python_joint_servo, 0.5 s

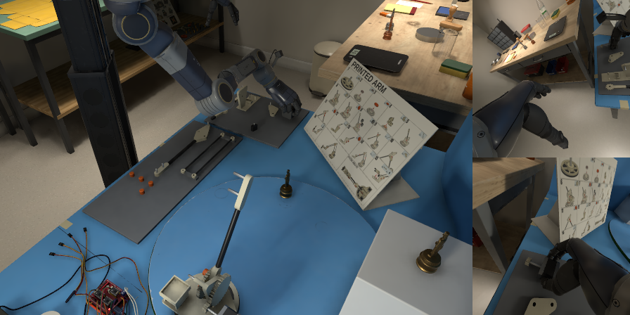R joints -9 39 -61 60 -7 -79 118, 551 41 45, 24 24 -94, 69 -72 -1, 36, tips 15 20 124, 24 71 125, 6 72 125, -10 40 61, -21 40 55. L joints -4 91 100 127 -54 -102 -122, 317 393 251, 0 0 -100, -100 0 0, 96, tips 15 12 123, 21 -106 124, 4 -106 125, -13 -107 122, -28 -104 102. Torso joints 622. Base. Camera 260 -1132 816, 6 76 -65, 100 -8 -1
right.servo_j([-0.152, 0.689, -1.066, 1.052, -0.126, -1.373, 2.066])
right.gripper.move(0.036)
right.move_thumb(0.015, 0.020, 0.124)
right.move_index(0.024, 0.071, 0.125)
right.move_middle(0.006, 0.072, 0.125)
right.move_ring(-0.010, 0.040, 0.061)
right.move_little(-0.021, 0.040, 0.055)
left.servo_j([-0.072, 1.587, 1.740, 2.213, -0.934, -1.782, -2.129])
left.gripper.move(0.096)
left.move_thumb(0.015, 0.012, 0.123)
left.move_index(0.021, -0.106, 0.124)
left.move_middle(0.004, -0.106, 0.125)
left.move_ring(-0.013, -0.107, 0.122)
left.move_little(-0.028, -0.104, 0.102)
torso.move(0.622)
base.move(0.000, 0.000, 0.000)

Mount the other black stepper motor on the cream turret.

right.servo_j([-0.018, 0.619, -1.065, 1.308, -0.178, -1.559, 2.009])
right.gripper.move(0.022)
right.move_thumb(0.018, 0.049, 0.116)
right.move_index(0.022, 0.056, 0.121)
right.move_middle(0.005, 0.058, 0.121)
right.move_ring(-0.010, 0.041, 0.056)
right.move_little(-0.021, 0.040, 0.052)
left.servo_j([-0.071, 1.587, 1.740, 2.215, -0.934, -1.783, -2.130])
